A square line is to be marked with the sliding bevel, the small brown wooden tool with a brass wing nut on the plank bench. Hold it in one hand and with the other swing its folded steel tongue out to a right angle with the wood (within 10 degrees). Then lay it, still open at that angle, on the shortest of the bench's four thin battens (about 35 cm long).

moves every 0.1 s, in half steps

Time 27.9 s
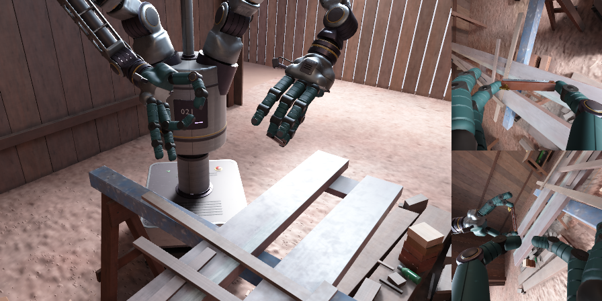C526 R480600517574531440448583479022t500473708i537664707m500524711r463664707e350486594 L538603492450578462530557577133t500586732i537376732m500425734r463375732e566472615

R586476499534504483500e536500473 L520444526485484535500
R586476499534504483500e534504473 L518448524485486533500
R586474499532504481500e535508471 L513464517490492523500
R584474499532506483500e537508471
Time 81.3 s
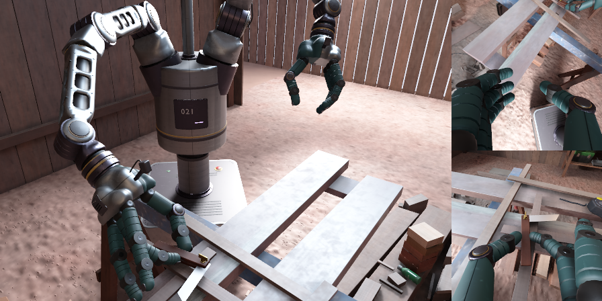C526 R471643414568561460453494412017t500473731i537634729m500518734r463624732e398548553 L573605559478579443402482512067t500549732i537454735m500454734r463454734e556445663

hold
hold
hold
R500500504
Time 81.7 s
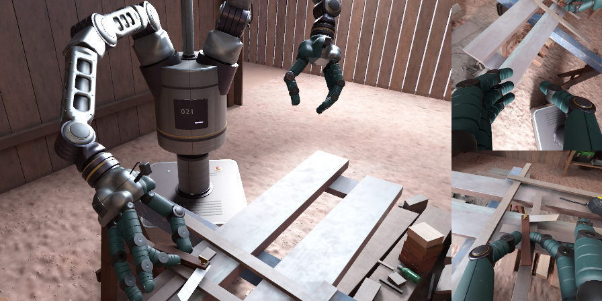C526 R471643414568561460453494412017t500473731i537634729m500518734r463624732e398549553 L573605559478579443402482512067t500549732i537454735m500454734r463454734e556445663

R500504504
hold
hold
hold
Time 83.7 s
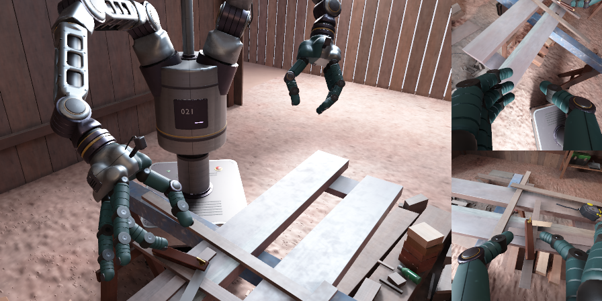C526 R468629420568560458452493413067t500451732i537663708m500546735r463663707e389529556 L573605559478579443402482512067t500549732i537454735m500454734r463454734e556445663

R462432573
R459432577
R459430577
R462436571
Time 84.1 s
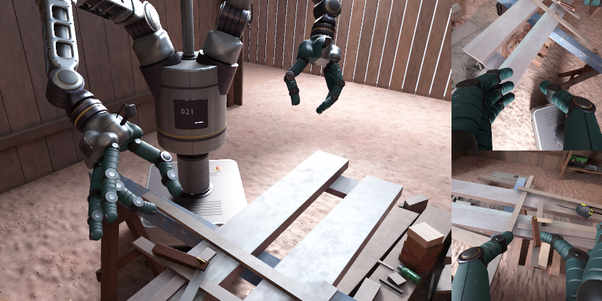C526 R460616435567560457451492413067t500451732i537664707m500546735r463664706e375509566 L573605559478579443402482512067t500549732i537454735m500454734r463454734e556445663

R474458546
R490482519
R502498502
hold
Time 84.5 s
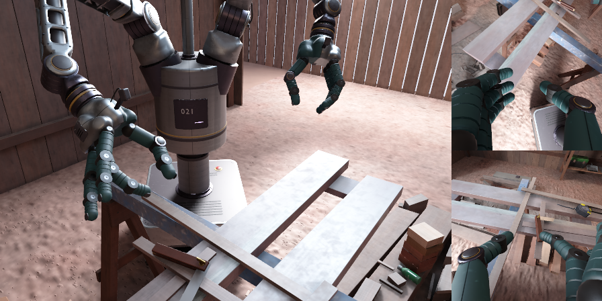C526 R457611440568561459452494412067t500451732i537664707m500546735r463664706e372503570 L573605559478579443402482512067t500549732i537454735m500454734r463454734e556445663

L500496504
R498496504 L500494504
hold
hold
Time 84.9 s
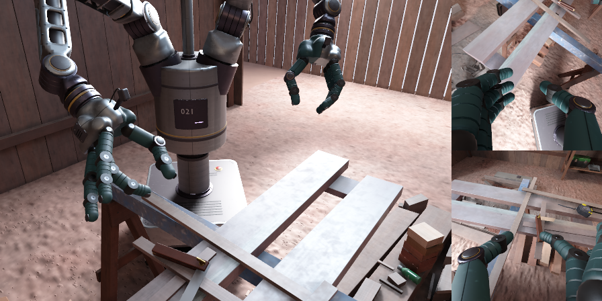C526 R457611440568561459453494412067t500451732i537664707m500546735r463664706e372503570 L573605559478579443402482512067t500549732i537454735m500454734r463454734e556445663

hold
hold
hold
hold
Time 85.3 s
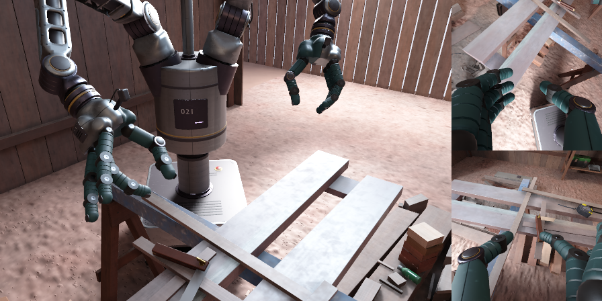C526 R457611440568561460453494412067t500451732i537664707m500546735r463664706e372503570 L573605559478579443402482512067t500549732i537454735m500454734r463454734e556445663

hold
hold
hold
hold
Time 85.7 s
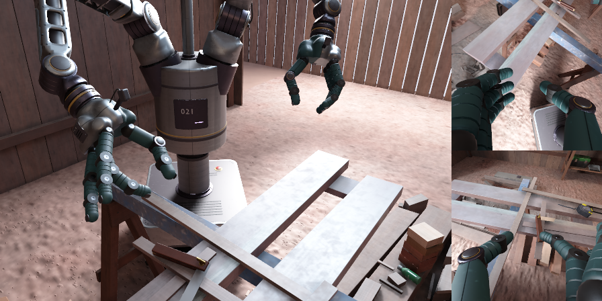C526 R457611440568561460453494412067t500451732i537664707m500546735r463664706e372503570 L573605559478579443402482512067t500549732i537454735m500454734r463454734e556445663

done
